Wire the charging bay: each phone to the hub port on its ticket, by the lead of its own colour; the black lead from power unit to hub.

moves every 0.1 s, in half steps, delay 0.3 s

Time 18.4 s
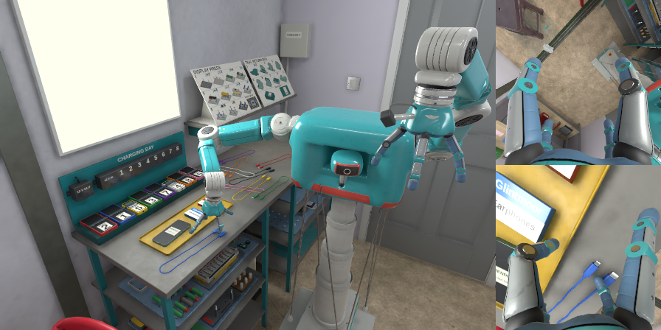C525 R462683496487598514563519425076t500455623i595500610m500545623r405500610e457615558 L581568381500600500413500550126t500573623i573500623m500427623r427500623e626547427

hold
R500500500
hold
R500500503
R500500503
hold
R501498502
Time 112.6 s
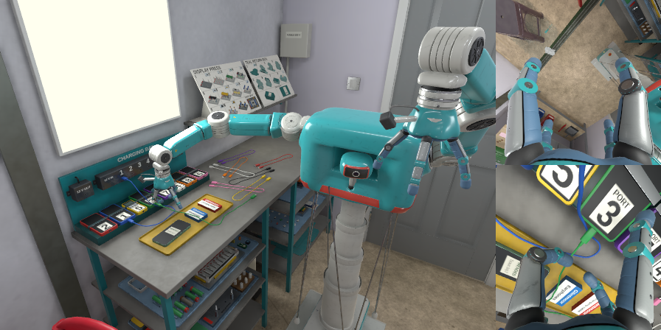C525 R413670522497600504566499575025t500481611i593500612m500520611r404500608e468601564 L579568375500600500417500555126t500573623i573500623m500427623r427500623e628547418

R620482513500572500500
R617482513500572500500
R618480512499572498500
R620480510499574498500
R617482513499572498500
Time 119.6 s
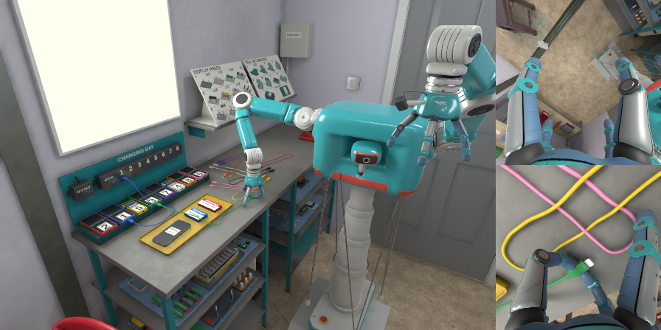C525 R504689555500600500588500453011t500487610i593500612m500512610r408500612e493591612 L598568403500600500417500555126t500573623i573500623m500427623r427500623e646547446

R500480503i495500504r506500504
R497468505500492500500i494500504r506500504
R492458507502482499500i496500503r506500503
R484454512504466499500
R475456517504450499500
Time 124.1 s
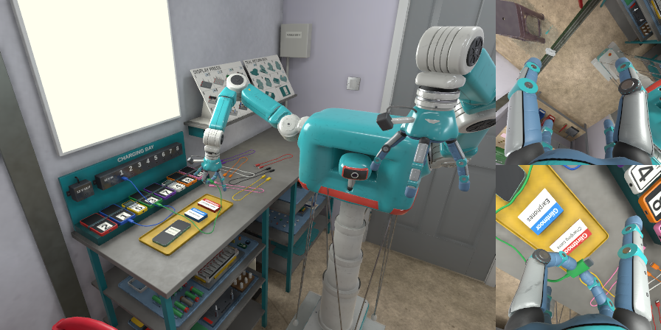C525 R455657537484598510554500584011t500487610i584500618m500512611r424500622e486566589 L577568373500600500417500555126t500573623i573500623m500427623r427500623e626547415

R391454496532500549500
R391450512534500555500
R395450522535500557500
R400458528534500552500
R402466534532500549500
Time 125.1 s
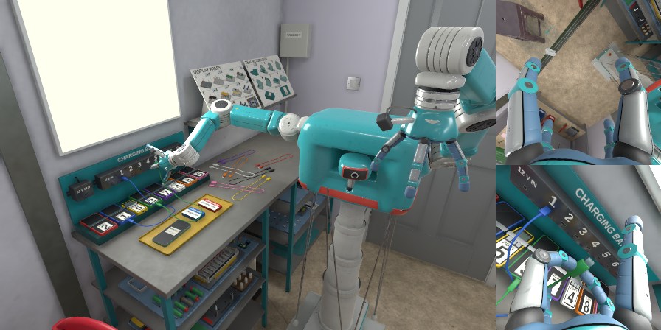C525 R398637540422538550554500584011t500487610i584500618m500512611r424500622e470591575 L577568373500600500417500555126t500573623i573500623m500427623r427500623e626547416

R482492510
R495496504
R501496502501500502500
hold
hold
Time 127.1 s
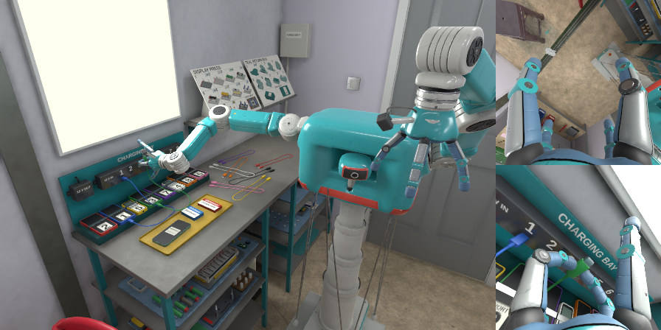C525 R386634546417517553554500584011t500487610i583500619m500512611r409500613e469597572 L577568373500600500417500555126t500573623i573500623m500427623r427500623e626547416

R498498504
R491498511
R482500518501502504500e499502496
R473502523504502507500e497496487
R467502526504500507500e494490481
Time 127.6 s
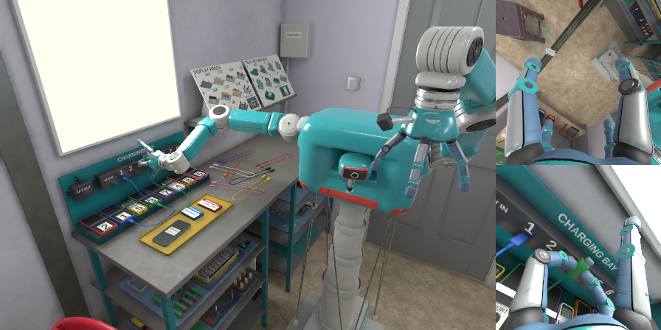C525 R386634546417517553554500584011t500487610i583500619m500512611r409500613e469597572 L577568373500600500417500555126t500573623i573500623m500427623r427500623e626547416

R470500523505500509500e494494481
R474500519505500509500e496498483
R479498515502500506500e496496483
R483498514503500503500e497496487
R485500513
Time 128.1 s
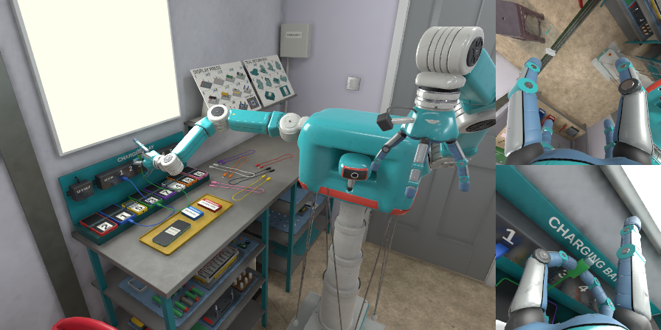C525 R378635552417509554555500584011t500487610i583500619m500512611r409500613e468596569 L577568373500600500417500555126t500573623i573500623m500427623r427500623e626547416

R486502512
R491506511
R494508508
R495508504
R498506501
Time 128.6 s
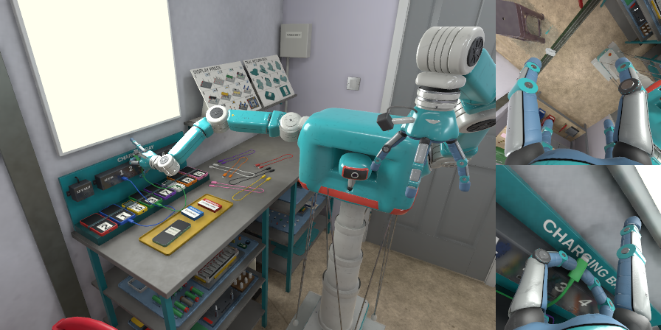C525 R373635555416507554555500584011t500487610i583500619m500512611r409500612e467596566 L577568373500600500417500555126t500573623i573500623m500427623r427500623e626547415

hold
hold
Rt500501500i513500490m500497499r495500496
R503500503t500506496i511500492m500489493r499500499
Rt500511492i506500495m500483487r505500503
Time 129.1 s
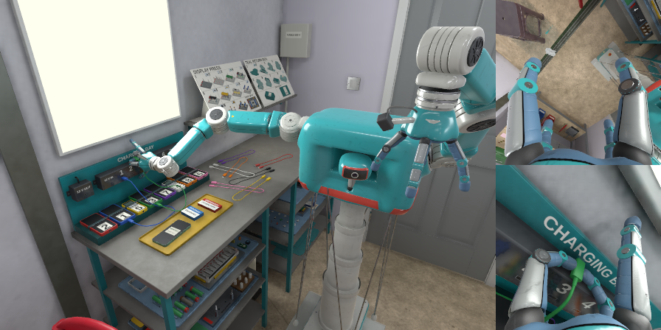C525 R372637556416507554555500584011t500487610i583500619m500512611r409500612e467597565 L577568373500600500417500555126t500573623i573500623m500427623r427500623e626547415

R501500502t500513490i498500502m500480484r505500504
R506498498499500498500i495500504r505500504
R515496493497500497500i495500504r506500504
R528496484494500490500t500513490i494500504
R537498476488500484500i496500502m500480483r506500504
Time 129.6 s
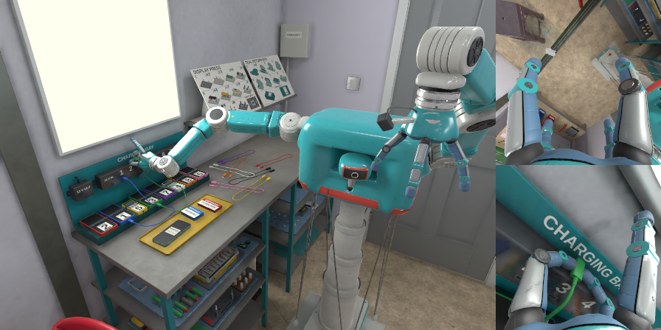C525 R373637556416507554555500584011t500487611i591500613m500512611r410500614e467597565 L577568373500600500417500555126t500573623i573500623m500427623r427500623e626547415

R540506476485500476500i498500501r506500503
R537516479480500470500i496500502r506500503
R527532485478500469500i494500503r505500503
R513542491482500473500r505500502
R505538496489500481500i495500502
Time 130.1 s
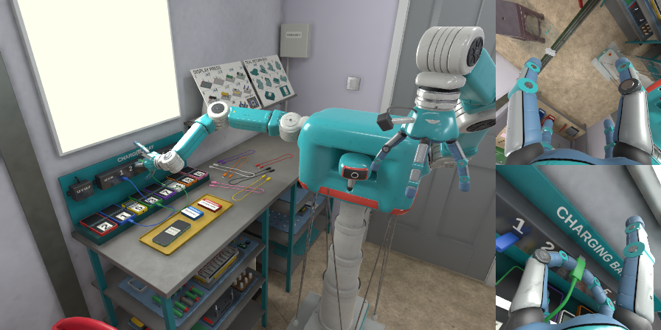C525 R381639550419525553554500584011t500487611i584500617m500512611r419500619e468592568 L577568373500600500417500555126t500573623i573500623m500427623r427500623e626547415

R500526500494500490500i496500502
R500512503
hold
hold
hold
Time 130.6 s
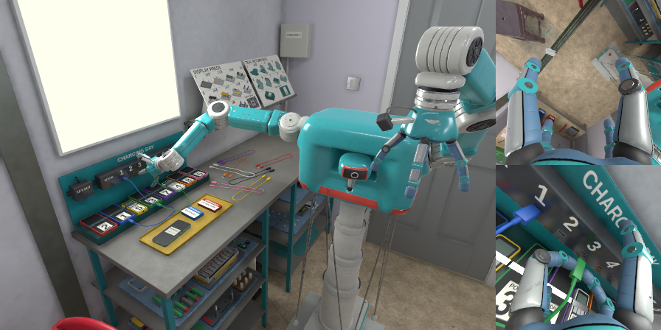C525 R384649548425545549554500584011t500487611i577500621m500512611r425500622e468592569 L577568373500600500417500555126t500573623i573500623m500427623r427500623e626547415

hold
hold
hold
R500496500
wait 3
R497500503502500506500
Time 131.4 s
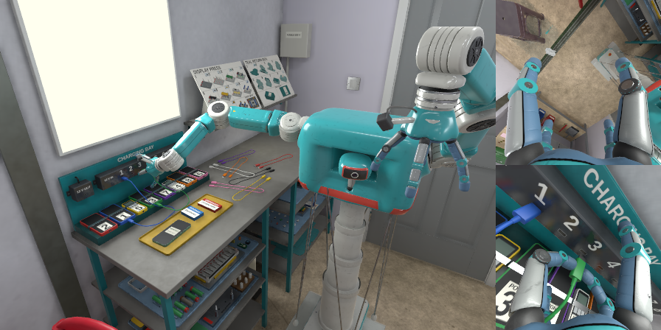C525 R383649548425545549554500584011t500487611i576500622m500512611r425500622e468592569 L577568373500600500417500555126t500573623i573500623m500427623r427500623e626547415

R492504507505500509500
R491504508504500507500
R491500508
R492498509
R494498508
R495498507
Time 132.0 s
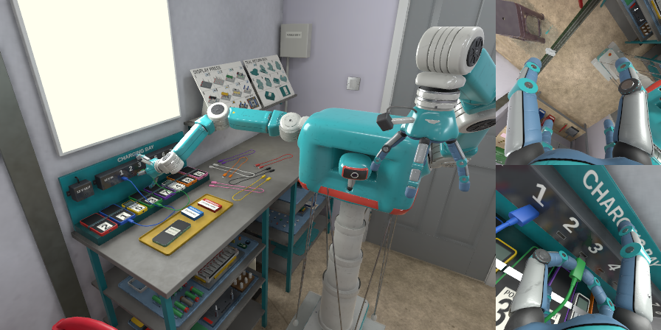C525 R382649549423541550554500584011t500487611i576500622m500512611r425500622e468593568 L577568373500600500417500555126t500573623i573500623m500427623r427500623e626547415

R494496505
hold
hold
hold
hold
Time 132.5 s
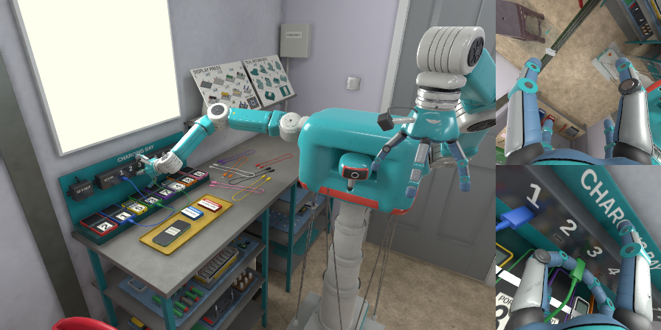C525 R380650550423541550554500584011t500488611i576500622m500512611r425500622e468594568 L577568373500600500417500555126t500573623i573500623m500427623r427500623e626547415

hold
hold
hold
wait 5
Rt500519483i501500499m500473472r498500500
Rt500524475m500468460
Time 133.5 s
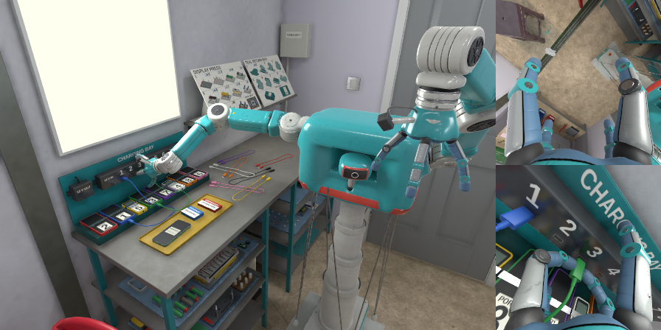C525 R380650550423541550554500584011t500488611i576500622m500512611r425500622e467594568 L577568373500600500417500555126t500573623i573500623m500427623r427500623e626547415

Rm500468459
Rt500524474i500500501r501500500
Rt500524474i499500501m500467458
hold
R494498505
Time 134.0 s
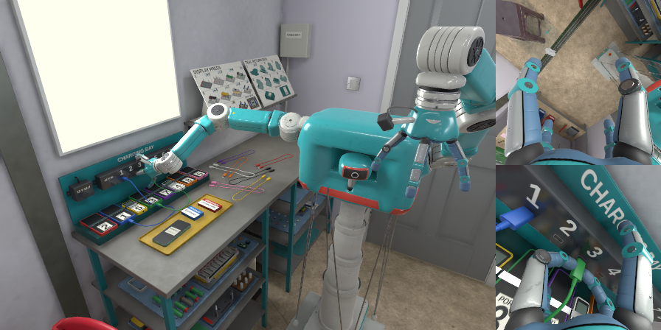C525 R380650550423541550554500584011t500488611i576500621m500512611r423500621e467594568 L577568373500600500417500555126t500573623i573500623m500427623r427500623e626547415

R492498507
R491498511
R488498510
R485496513
R485496516
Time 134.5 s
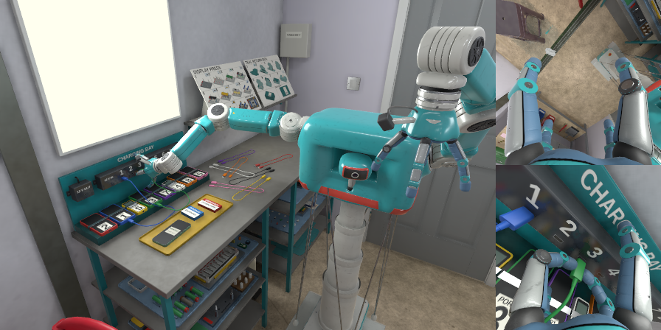C525 R380650550423541550554501584011t500489611i575500622m500513611r424500621e467594568 L578568373500600500417500555126t500573623i573500623m500427623r427500623e626547415

R485498516
R488496513501502502500
hold
L495496504
hold
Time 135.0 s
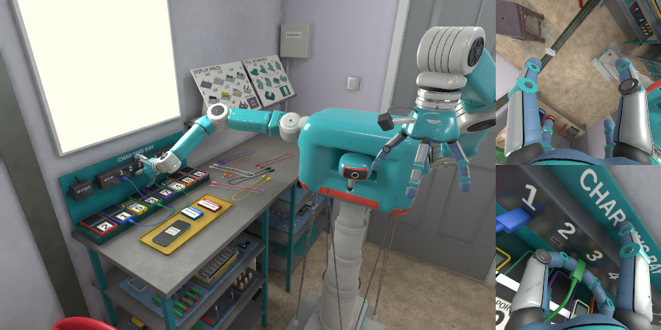C525 R379650551423541549554500584011t500489611i575500622m500513611r424500621e467594568 L577568373500600500417500555126t500573623i573500623m500427623r427500623e626547415

hold
R491496511m500467459
R494496508t500519482i505500497m500471471r495500498
R497496505t500506494i512500494m500487490r486500492
R500496503t500495500i515500491m500503499r484500490
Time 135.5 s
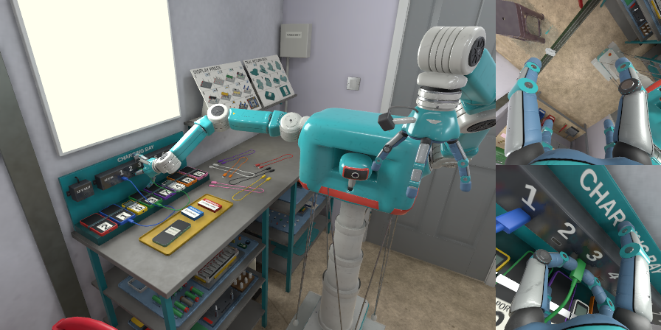C525 R379650551423540550555500584011t500489611i575500622m500513611r424500621e467595567 L578568373500600500417500555126t500573623i573500623m500427623r427500623e626547416

R501496502t500494500i513500491m500505500r485500490
R506494498t500494501m500506501r490500493
R512490490499498498500i505500496m500505501r494500495
R520484486497498497500t500499500m500502500
R533476480493500492500t500501500r498500498
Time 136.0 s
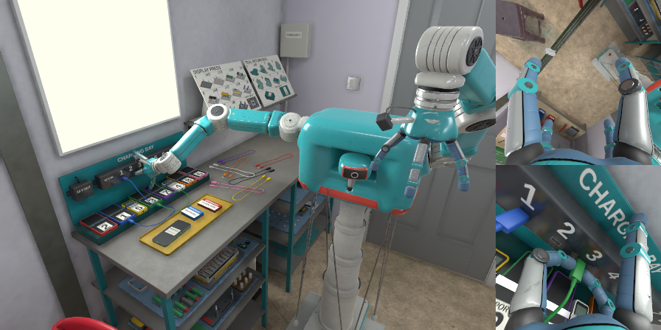C525 R379650551423540550555500584016t500485610i589500615m500514610r409500613e467594568 L577568373500600500417500555126t500573623i573500623m500427623r427500623e626547416

R546468471491500487500i503500497m500499500
R560464462485500476500i503500497r498500498
R573466456480502467500i503500497
R585470448472502458500
R591480446467506452500
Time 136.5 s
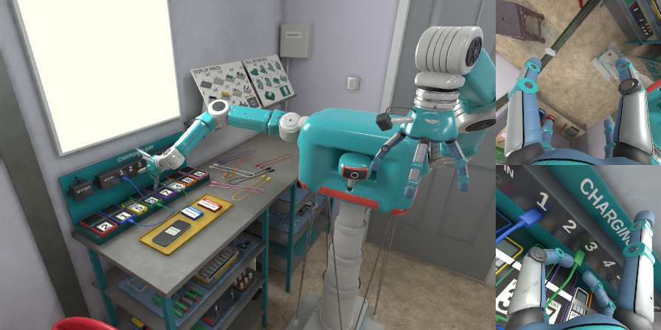C525 R386645546425547548554501584022t500482611i592500612m500518611r404500609e469590571 L577568373500600500417500555126t500573623i573500623m500427623r427500623e626547416

R593492455467516455500
R595504469469530461500r498500498
R593518486474548470500
R595526497476564478500
R596532507479572484500
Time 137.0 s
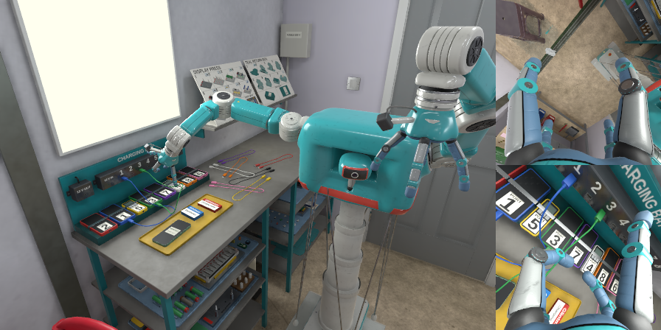C525 R410640532452581534559501580021t500483611i591500613m500517611r405500610e472582575 L577568373500600500417500555126t500573623i573500623m500427623r427500623e626547416

R594534511478574487500
R594534511477576491500
R593532513475574495500
R593532513476574500500
R593534513477576501500
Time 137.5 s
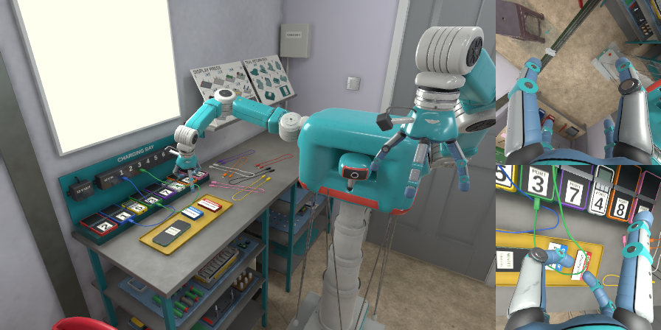C525 R437648531489595529594501534021t500483611i591500613m500517611r405500610e474580579 L577568373500600500417500555126t500573623i573500623m500427623r427500623e626547416

R589534511477572504500e538474538
R582532509480566507500
R563526506485552507500
R543520508491536505500
R521510503494518502500
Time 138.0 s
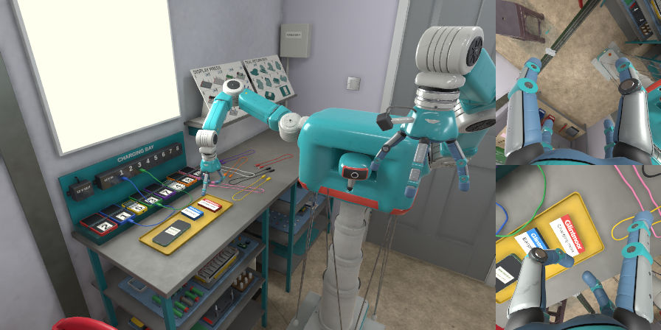C525 R462658534503600509594501465021t500483611i591500613m500517611r405500610e484572590 L577568373500600500417500555126t500573623i573500623m500427623r427500623e626547416

R507500502
hold
hold
hold
R500498500 B495500500
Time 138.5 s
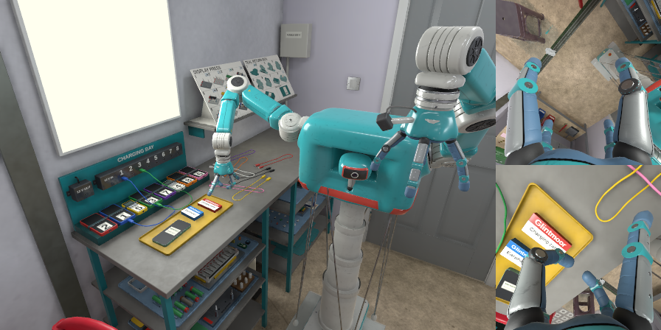C525 R473663535500600499580500440021t500483611i591500613m500517611r405500610e488569593 L577568373500600500417500555126t500573623i573500623m500427623r427500623e626547416

B484500500
B474500500
B464500500
B455500500
B447500500
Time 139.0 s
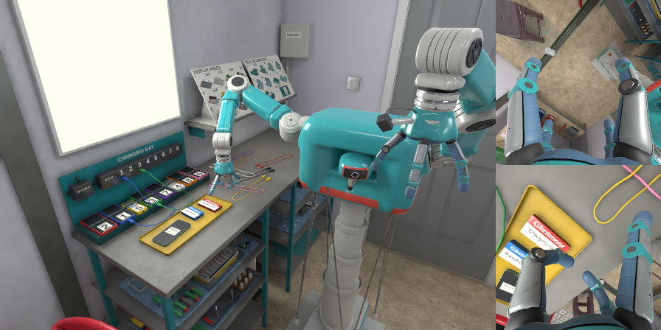C525 R474663537500600500580500440021t500483611i591500613m500517611r405500610e489569596 L578568374500600501417500555126t500573623i573500623m500427623r427500623e628547418

B441500501
B437500501
B435500501
B434500502
B437500502
